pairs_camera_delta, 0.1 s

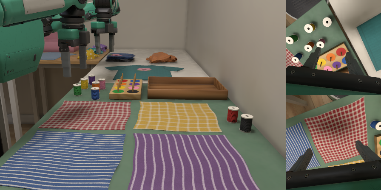R -206 -80 817, -1 96 30, 17 -29 94, 110. L -167 -200 1178, -1 96 29, 69 -21 70, 63. Base. Camera 321, 1 -96 -29

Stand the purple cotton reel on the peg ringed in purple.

R: position x=+0 y=+0 z=+0 rotation rx=+0.0 ry=+0.0 rz=-0.1 | L: position x=-23 y=+15 z=+11 rotation rx=+0.0 ry=+4.5 rz=+1.4 grip=-3
